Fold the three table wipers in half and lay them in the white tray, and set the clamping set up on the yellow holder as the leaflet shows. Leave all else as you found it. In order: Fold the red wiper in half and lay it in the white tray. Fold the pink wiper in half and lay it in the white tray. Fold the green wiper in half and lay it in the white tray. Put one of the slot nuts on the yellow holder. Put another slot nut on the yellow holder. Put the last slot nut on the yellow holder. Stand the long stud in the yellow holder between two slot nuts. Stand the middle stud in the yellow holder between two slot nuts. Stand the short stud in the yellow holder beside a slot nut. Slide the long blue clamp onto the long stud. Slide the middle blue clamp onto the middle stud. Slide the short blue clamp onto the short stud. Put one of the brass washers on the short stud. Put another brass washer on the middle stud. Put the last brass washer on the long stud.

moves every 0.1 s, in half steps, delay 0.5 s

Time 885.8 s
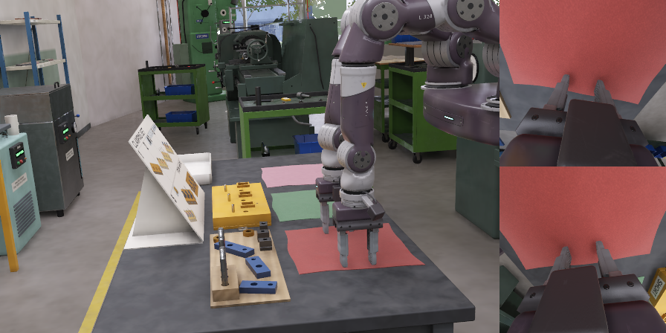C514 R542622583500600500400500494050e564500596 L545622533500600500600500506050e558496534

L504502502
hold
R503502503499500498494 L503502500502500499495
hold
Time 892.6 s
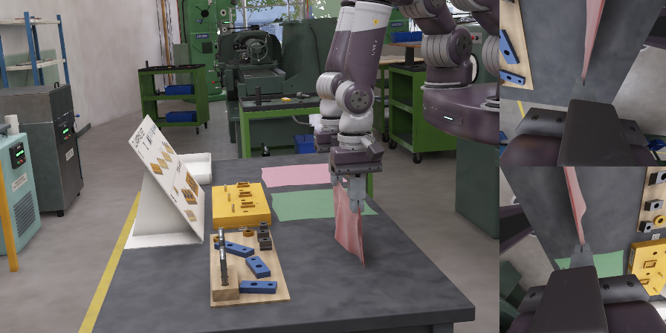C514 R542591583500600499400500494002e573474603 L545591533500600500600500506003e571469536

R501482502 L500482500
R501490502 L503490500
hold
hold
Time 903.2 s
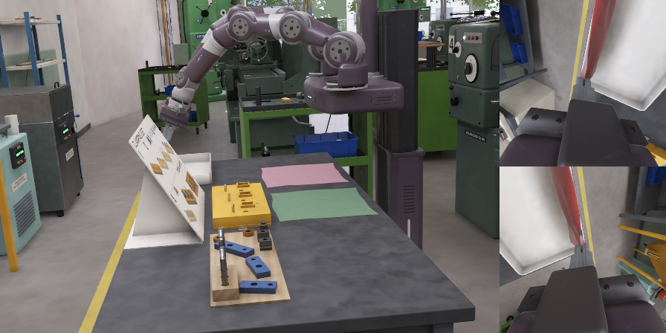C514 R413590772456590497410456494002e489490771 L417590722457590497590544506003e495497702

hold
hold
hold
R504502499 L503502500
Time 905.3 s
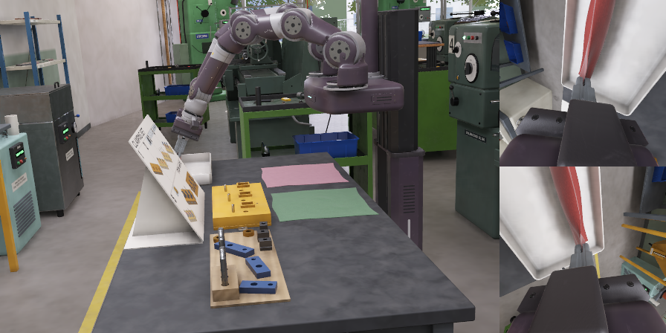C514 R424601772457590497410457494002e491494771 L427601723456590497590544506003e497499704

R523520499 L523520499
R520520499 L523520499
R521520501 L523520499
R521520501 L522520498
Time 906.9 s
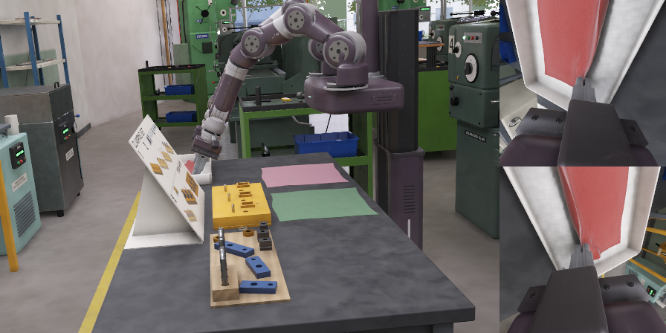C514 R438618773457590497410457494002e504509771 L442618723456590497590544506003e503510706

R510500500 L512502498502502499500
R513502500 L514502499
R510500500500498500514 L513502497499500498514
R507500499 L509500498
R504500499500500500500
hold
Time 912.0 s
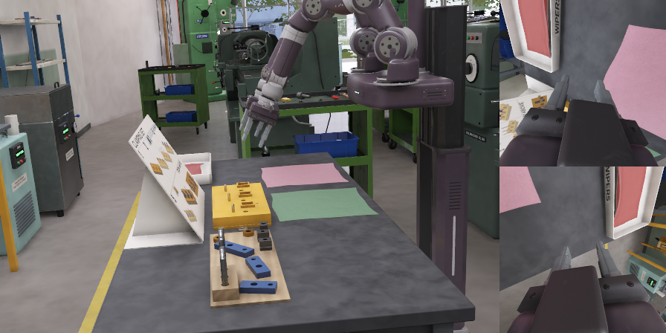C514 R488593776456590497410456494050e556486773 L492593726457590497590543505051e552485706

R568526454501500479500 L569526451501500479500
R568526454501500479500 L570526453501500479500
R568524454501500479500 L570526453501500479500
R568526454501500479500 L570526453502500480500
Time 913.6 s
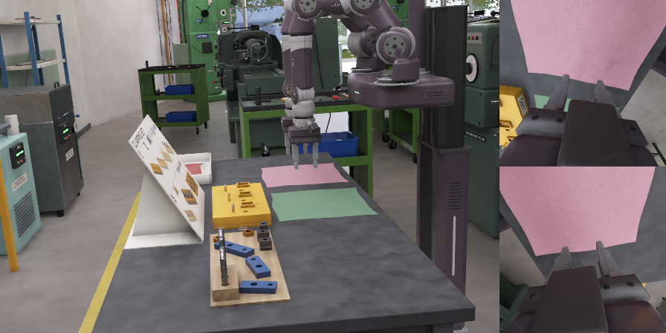C514 R531610747499600500400499494050e540483750 L534610697499600500600501505051e544484694

R502514499 L502514499
R500524500499502498500 L502524499
R501530502 L500528500
R503534503 L501532502498500501500
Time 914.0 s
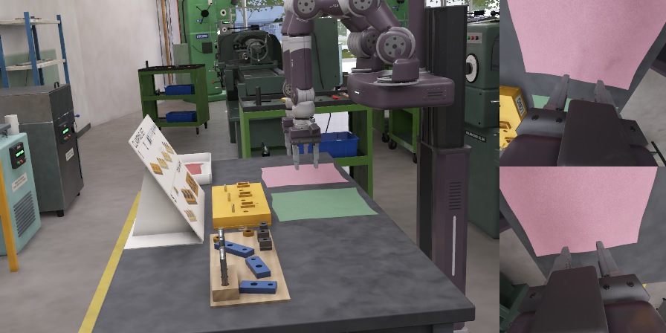C514 R531610747500600500400500494050e540484749 L534610697500600500600500505051e543484694

R501530502 L501530502
R501524502 L503524500
R501518502 L502516499
L502510499
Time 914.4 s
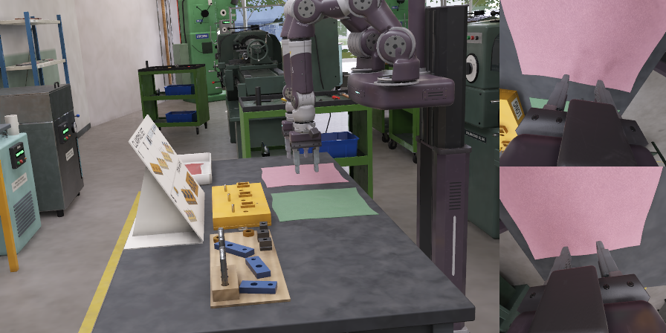C514 R531614747500600500400500495050e540487749 L534614697500600500600500505051e542487694

R500502500
R502498499
hold
hold
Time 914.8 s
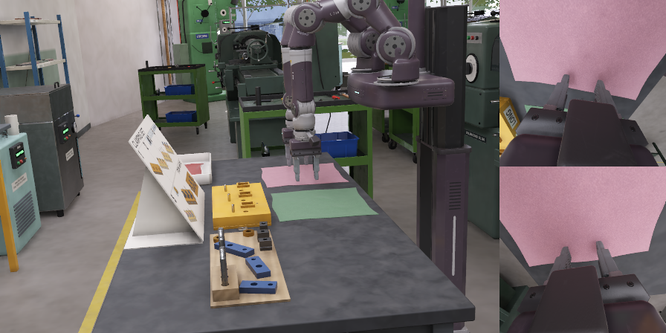C514 R531621747501600499400500495050e540493750 L534621697500600499600500505051e543494694

hold
L501498502
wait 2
L503500500
hold
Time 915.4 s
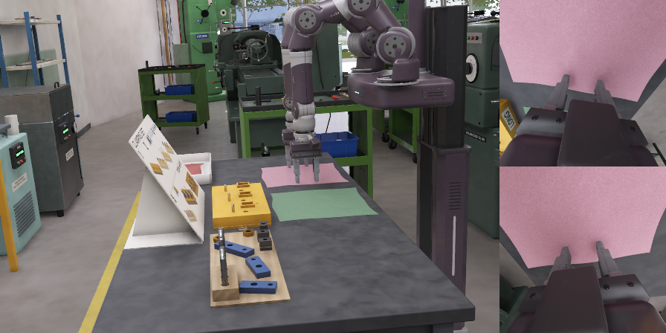C514 R531621747500600499400500495050e540495750 L534621697500600500600500505051e543495694

hold
R503500500
R503502500 L501500502
R500504500 L501502502
R500504500 L502504499
L502504499
R503502500 L502504499
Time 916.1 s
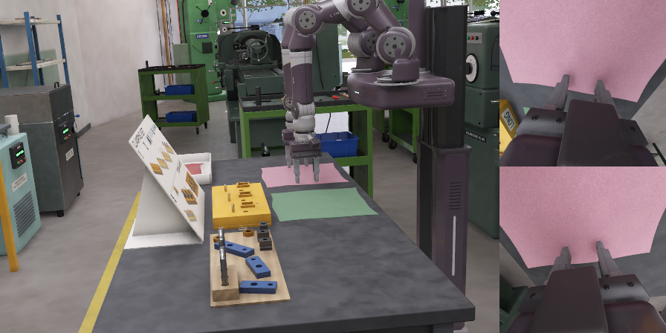C514 R531621747500600499400500495050e540495750 L534622697500600500600500505051e543495694

R502504499
R503502500502500499500
L502502499
R502504499
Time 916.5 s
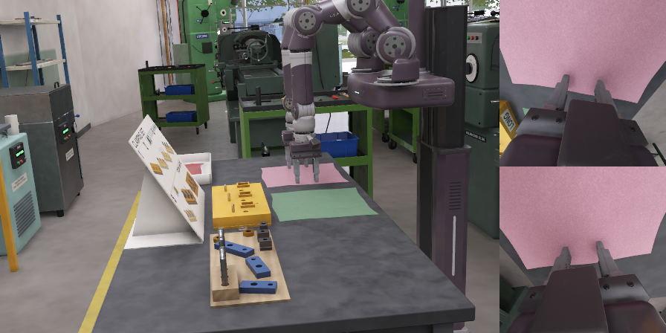C514 R531622747500600499400500495050e539496750 L534622697500600500600500505050e543496695

hold
L502504499
R503502500
hold
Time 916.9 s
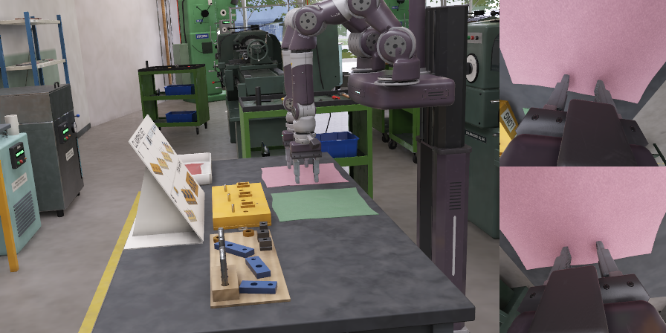C514 R531622747500600500400500495050e539496750 L534622697500600499600500505050e543496695

R503502500499500498493 L502502499500500500493
hold
R503504500
hold
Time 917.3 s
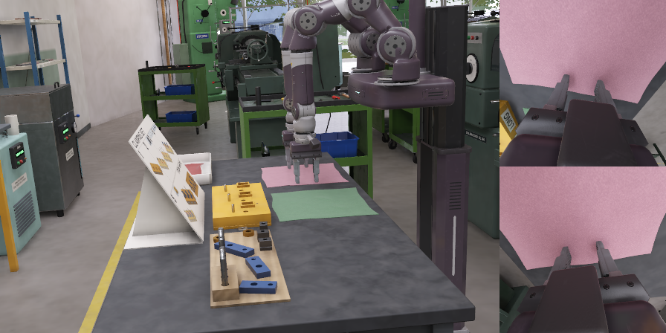C514 R531622747500600500400500495050e539496749 L534622697500600499600501505050e543496695

R504502499502500499497 L503504500500500500497
R504502499502500499496
R506504501
R506504501499500498500
R506504501499500498497 L503502500502500499495
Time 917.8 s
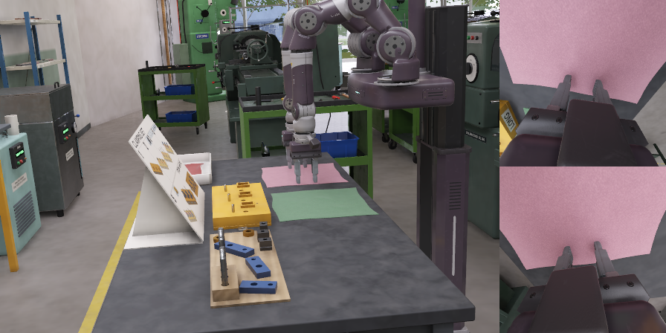C514 R530622747500600500400500495043e539496750 L534622697499600499600501505044e543496695

R506502501
hold
R506504501 L504504499
R506504501499500498495 L504504499500500500496
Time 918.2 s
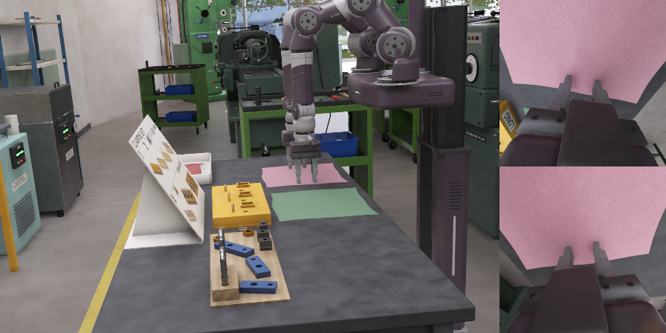C514 R530622747500600500400500495040e539496749 L534622697499600499600501505041e544496695

hold
L504502499
hold
R506502501502500499495 L503504500500500500496
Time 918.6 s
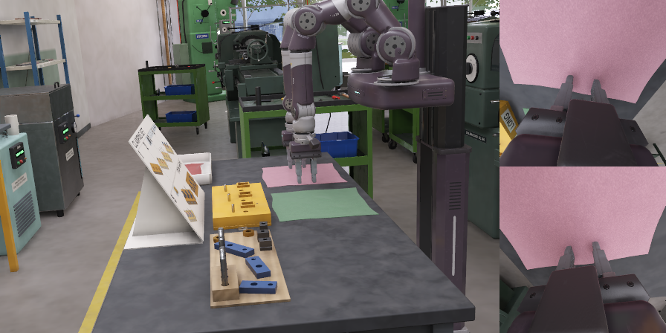C514 R530622747500600500400500495037e539496750 L534622697500600500600500505037e543496695

hold
R503498500500500500500 L502498499
hold
L503500500
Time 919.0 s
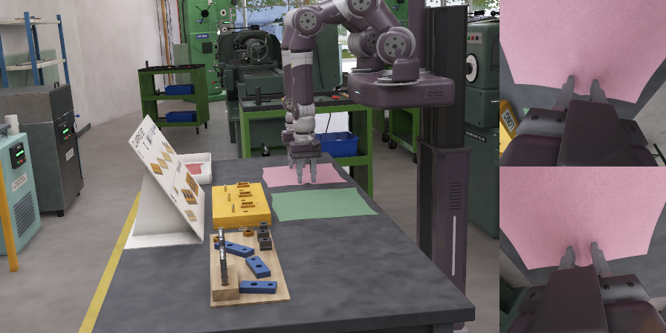C514 R530622747500600499400500495033e540496750 L534622697499600500600501505033e543496694

hold
R502500499500500500503
hold
R501500502500500500497
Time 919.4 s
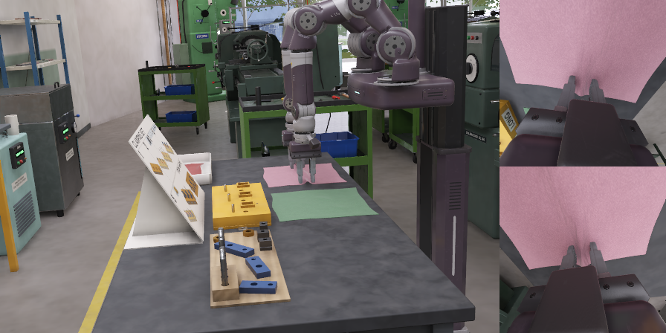C514 R530622747500600500400500495028e539496750 L534622697499600499600501505029e544496694

R501502502 L503502500
L503504500
R503502500
R503504500
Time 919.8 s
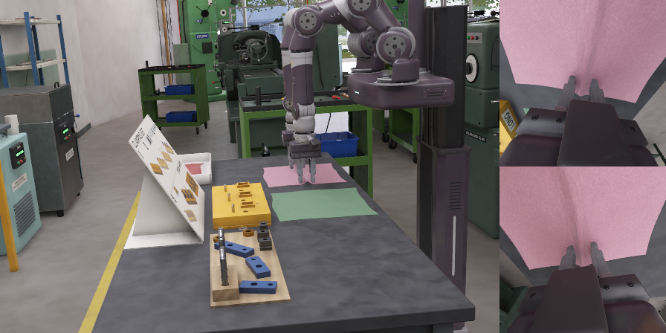C514 R530622747500600500400500495031e539496750 L534622697499600499600501505029e543496694

hold
hold
R503502500500500500490 L503504500500500500490
R503502500500500500490 L503504500500500500490
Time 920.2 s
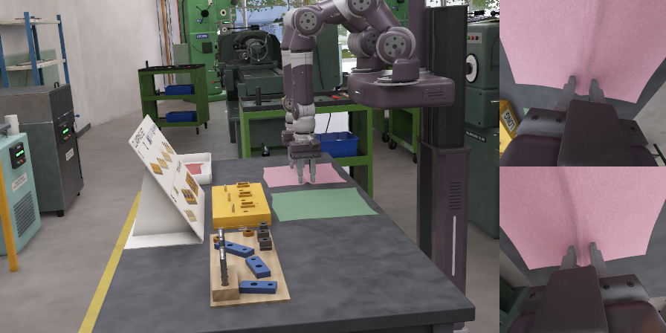C514 R530622747500600500400500495028e539496750 L534622697499600499600501505029e544496695

R503504500500500500490 L503502500
R503504500500500500503
R503502500500500500494 L503504500500500500493
R503502500499500498490
hold
R500504500500500500504
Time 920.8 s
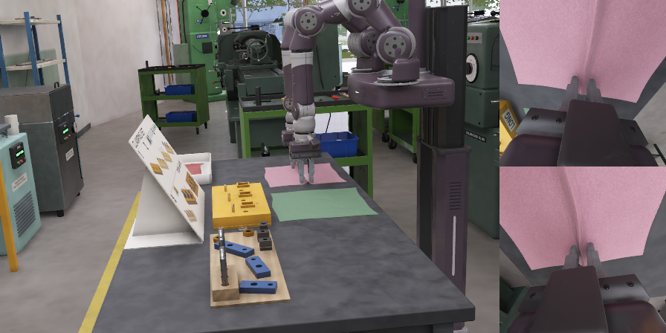C514 R530622747499600500400499495019e540496750 L534622697499600499600501505020e544496695

R500504500500500500494 L503502500500500500493
R502502499500500500493 L503502500500500500493
R503502500500500500495 L502502499499500498495
hold
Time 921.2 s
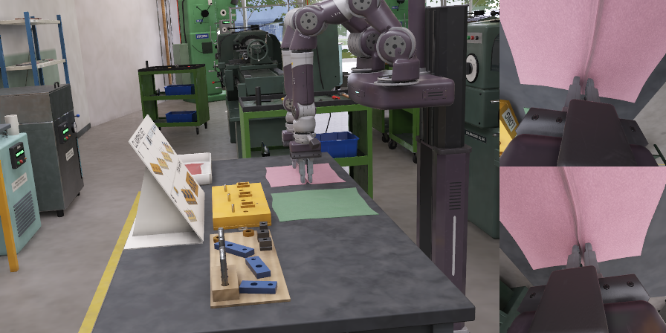C514 R530622747500600500400500495011e540496750 L534622697499600499600501505013e544496694

L503504500
hold
R500504500
hold
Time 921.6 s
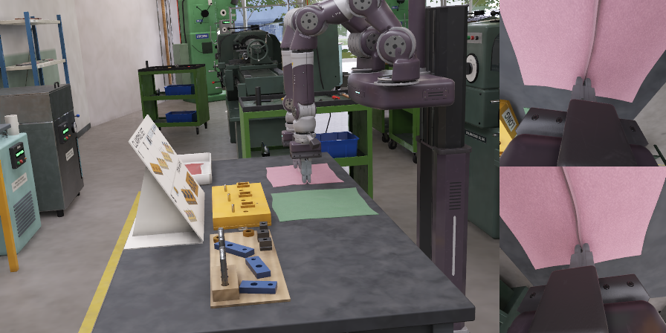C514 R530622747500600500400500495003e539496750 L534622698499600499600501506003e544496694

hold
hold
L502502499
hold
